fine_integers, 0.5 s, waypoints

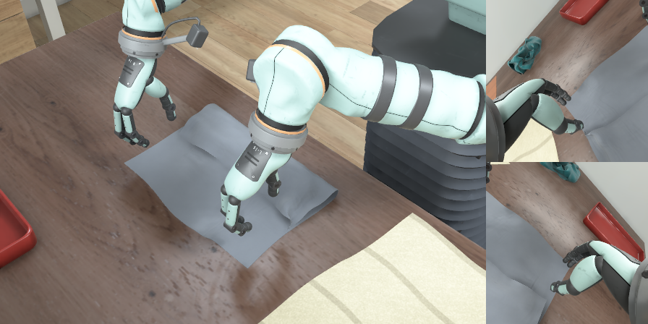R 692 -119 62, -28 7 -96, 96 0 -28, 42, tips 13 12 105, 18 67 105, 4 67 106. L 689 97 60, -27 -7 -96, -96 -1 27, 43, tips 13 -12 104, 18 -68 106, 3 -67 105. Base. Camera 1014 500 629, -44 -57 -69, -75 65 -6
69235,-11874,6167,-20475,-20304,2125,4228,1266,1231,10496,1764,6707,10543,361,6731,10557,68880,9737,6005,20616,-20230,-2071,4300,1265,-1186,10448,1750,-6756,10556,339,-6736,10495,0,0,0

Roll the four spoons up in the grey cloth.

66220,-9428,5709,-19154,-18449,3389,5006,1272,789,10484,1761,7047,10532,366,7072,10546,66115,7060,5463,19238,-18411,-3407,5012,1272,-786,10437,1747,-7092,10545,343,-7031,10482,0,0,0
